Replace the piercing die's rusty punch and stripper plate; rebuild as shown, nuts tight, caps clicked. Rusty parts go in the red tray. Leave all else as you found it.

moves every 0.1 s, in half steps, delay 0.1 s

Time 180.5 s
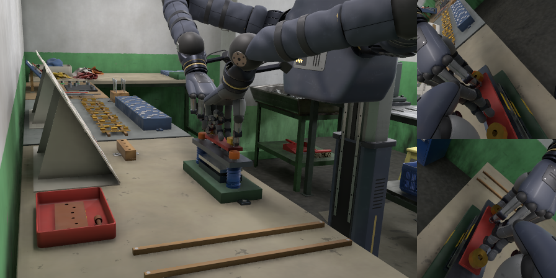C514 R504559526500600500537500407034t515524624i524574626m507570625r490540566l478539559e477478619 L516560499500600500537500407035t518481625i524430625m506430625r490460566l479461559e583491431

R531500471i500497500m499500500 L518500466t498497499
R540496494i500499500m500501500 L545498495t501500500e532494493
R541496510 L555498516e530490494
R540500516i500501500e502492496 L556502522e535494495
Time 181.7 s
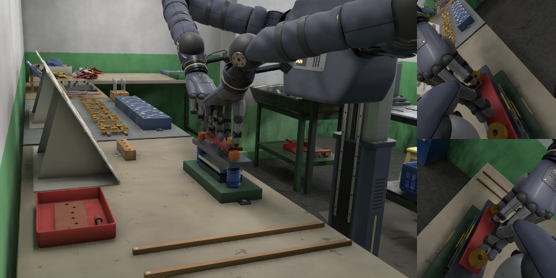C514 R504560526500600500537500407033t516524625i525574626m506570625r490540566l478539559e477479620 L516560499500600500537500407035t517480625i524431625m506430625r490460566l479461559e583492431

R531500471e502478450 L519500465t498497499e539504490
R541496493i500499500m500501501 L545500495t501500500e533500492
R541496510 L555498516e530496494
R540500516i500501500 L558502521e534494493
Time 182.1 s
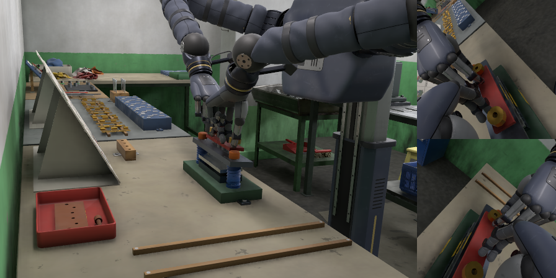C514 R509560522499600500537500407033t510521625i524569625m506570625r490540566l478539559e477475611 L520560495499600500537500407033t514475624i523424626m506430625r490460566l479461559e589492429

R529500531t507505500 L530500530t501501500i500508499
R511498548t508507499e502510552 L497500541i500503500
R484498533t503503499e497528558 L472500529i500501500m500503499
R459502504t499500500e495530528 L460500506i500499500m500501500
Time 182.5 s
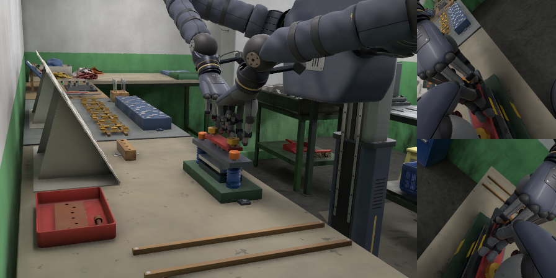C514 R513560530499600500537500407030t516525624i524570625m506570626r490540566l478539559e478474616 L524560502500600500537500407030t515476624i524431625m506430625r490460566l479461559e589491429

R445502484m500499499 L460500491m500499500
R440504480m499493498 L458502485t495497500m500499500
R465504471m499492498 L467502469t491493499
R503502459i498494499m500498499 L489500452t493491499
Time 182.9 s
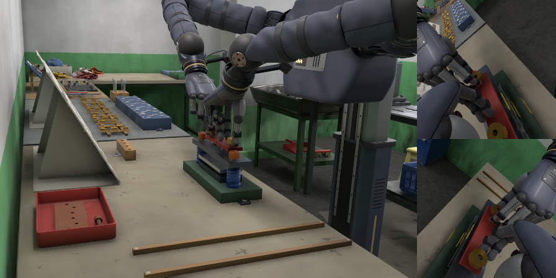C514 R504560526500600500537500407033t515524624i525574626m507570625r490540566l478539559e476480620 L516560499500600500537500407036t517481625i524430625m506430625r490460566l479461559e583491431

R531500471i499497500e502478450 L519500465t498497499
R541498496i500499500m500501500 L544500497t501500500
R541498510m500501501 L555498516e528490495
R539500514t503501500 L559502522
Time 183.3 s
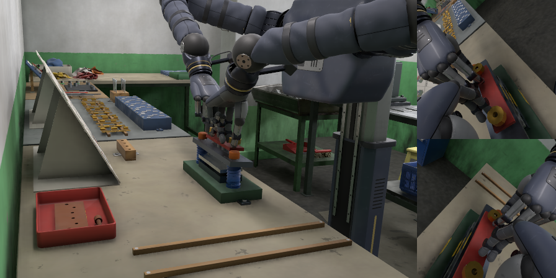C514 R509560522499600500537500407033t510522624i524569625m506569625r490540566l478539559e476477612 L520560495499600500537501407034t514475624i523423626m506430625r490460566l479461559e589493429

R530500530t508504500i500501500 L532500532t501501500i500508499
R511498548t509507500 L495500542m501506499
R483498536t503504500 L470500528i500501500
R459502504t500501500 L462502505i500499500m500501500
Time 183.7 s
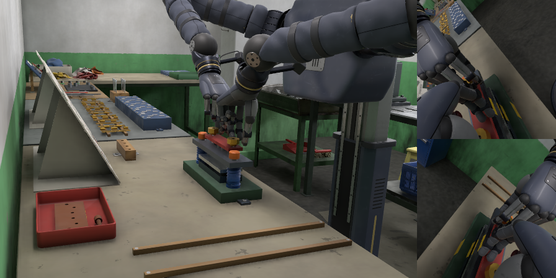C514 R513560530500600500537500407031t516524625i524570625m506570626r490540566l478539559e477475617 L524560502500600500537500407030t515476624i524431625m507430625r490460566l479461559e589491429

R445504484 L460500491
R440504480t499499500m498493498e496518505 L458500485t495497500e476498507
R473504485t499499500i499497500m499492498e499500491 L478502486t491494500
R519502492i498493499m500497499e502480472 L512502489t493491499
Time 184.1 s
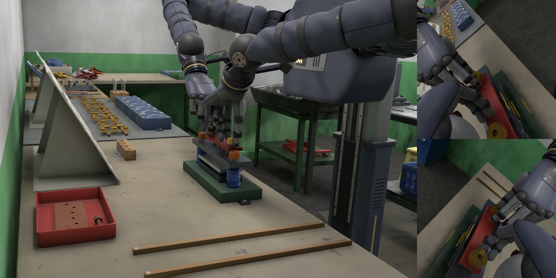C514 R504560527500600500537500407033t516524625i525575626m506570625r490540566l478539559e477478619 L516560499500600500537500407036t517481625i524430625m506431625r490460566l479461559e583492431

R534500496i499494499m500501500 L529500492t497494499
R525498497i500495500 L521498495t499496499
Ri500498500 Lt501497500
Ri500501500 Lt502501500
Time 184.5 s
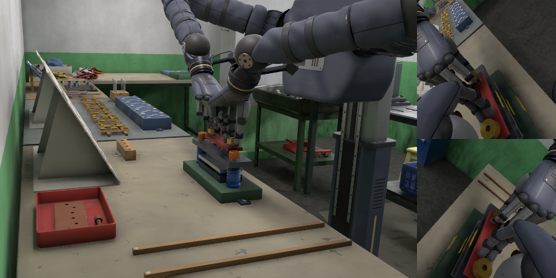C514 R509560526500600500537500407030t515524625i523568625m506570625r490540566l478539559e477475615 L520560498500600500537500407028t512473624i524430625m506431625r490460566l479461559e587492429

Ri500502500 L496500501t503503500
Lt502503500
R506498505 L506498505
R521498527e501504523 L515498521
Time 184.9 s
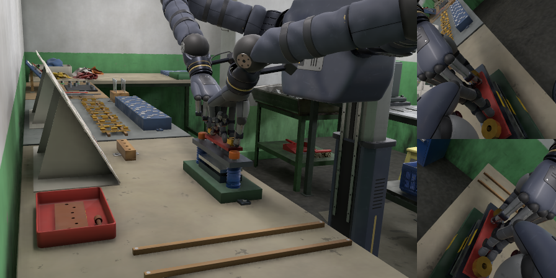C514 R509560526500600500537500407031t515524625i523569625m506570625r490540566l478539559e477475615 L520560498500600500537500407030t515476624i524430625m506431625r490460566l479461559e587491429

R521500537e501516536 L514500531
R491500516 L494500516
R463502492m500495499 L471500496
R444504483m500492499 L459500487t499497500
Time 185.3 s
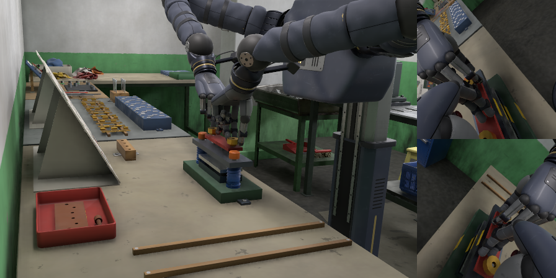C514 R510560530500600499537500407035t515524625i523569625m507577626r490540566l478539559e477477620 L521560502500600500537500407034t518479625i524430625m506431625r490460566l479461559e586491430

R451504478m499489498 L459500480t495495500
R482504466m500492498 L477502460t493492499
R517502461i499493499m500499500e499486445 L504502456t496493499
R538498481i500498500m500503501e504474461 L534500479t500499500
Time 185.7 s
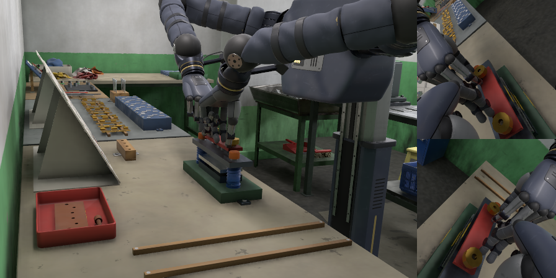C514 R504561524501600500537500407030t515524625i524570625m506566624r490540566l478539559e476480617 L515560495500600500537500407030t514476624i524430625m506431625r490460566l479461559e584493430

R541496503 L551498506t501501500e530492494
R541498513i500501500 L557500519e534490493
R536500521t505503500 L547500526i501509499
R520498540t507506500 L516502537i500507499
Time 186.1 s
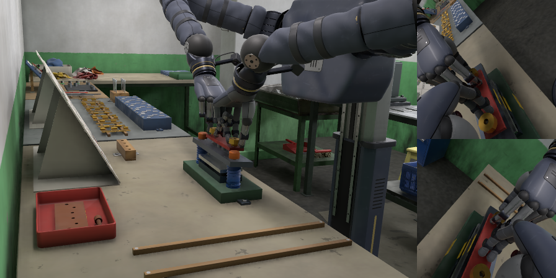C514 R512561524500600500537500407036t510519625i524569625m506570625r490540566l478539559e477475612 L524560497500600500537500407034t514476624i524428625m506425626r490460566l479461559e592492428

R496498544 L482500537i500501500m500505499
R469500522t500501500 L464500518
R449502494e497510507 L459500497m500499500
R440502480e496514501 L459500487m500499500
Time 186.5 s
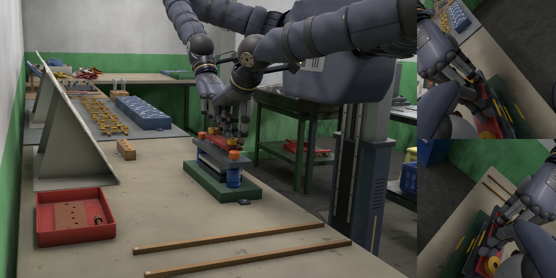C514 R510560530500600499537499407034t516524625i524570625m508578627r490540566l478539559e477476619 L521560502500600500537500407032t519478625i524431625m506431625r490460566l479461559e586492430

R451504475m498490498e494516495 L461502478
R482504464i498494499m499493498e496502466 L476502461t492493499
R517502461i499493499m500499499e500484444 L501500456t495494499
R537498484i500498500 L532498480t499499500
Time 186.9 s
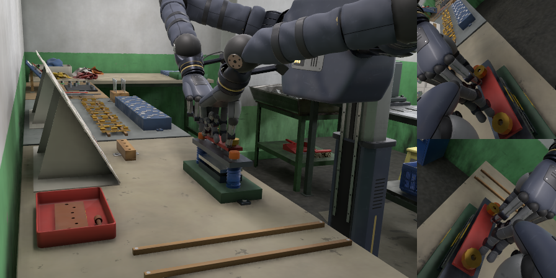C514 R504561524501600500537500407030t515524625i524570625m506568625r490540566l478539559e476478616 L515560495500600500537500407031t514476624i524431625m506430625r490460566l479461559e584493430

R542496505 L552498508t501501500
R541498513i500501500 L558500521t502501500
R536500521 L548502523i500508499
R522500538t507505499 L515502536i500506499m501505499e482488505
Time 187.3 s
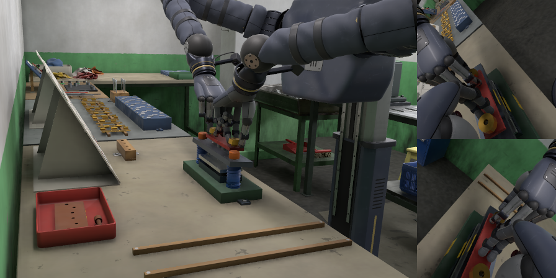C514 R511560524500600500537500407035t510519625i524569625m506569625r490540566l478539559e477474611 L524560497500600500537500407034t514476624i524429625m506425626r490460566l479461559e592493428

R497498546t505505499e499522562 L483500539i500501500m501506499
R469500522t501501499 L464498518m500502499
R449502494t499500500 L457500498m499500500
R440504480 L459502487t498499500i500499500m500499500
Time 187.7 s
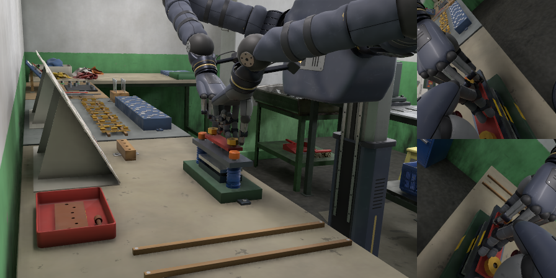C514 R510560530500600499537499407034t516524624i524570625m508577626r490540566l478539559e477476619 L521560502501600500537499407032t519478624i524431625m507431625r490460566l479461559e586491430

R450506476m498490499 L461502478t493496500
R482504464i498494499m499493499 L477502460t491493499
R518502463i499493499m500499500e500482444 L503502454t495494499
R539498483i500498500e504474461 L532500480t500499500
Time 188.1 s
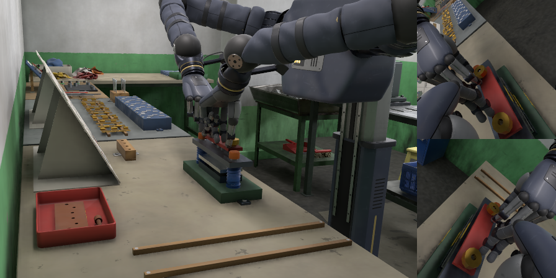C514 R504561524501600500537500407030t515524624i523570625m506568625r490540566l478539559e476480617 L515560495500600500537500407031t514476624i524430625m507430625r490460566l479461559e584493430

R543496502i500500501m501502500e505478487 L552498508
R541498513i500501500e504482492 L558500521t502501500
R535500522t505502500m500501500e504486499 L547500526i500509499
R520500540t508506500 L515500536i500507499m500505499
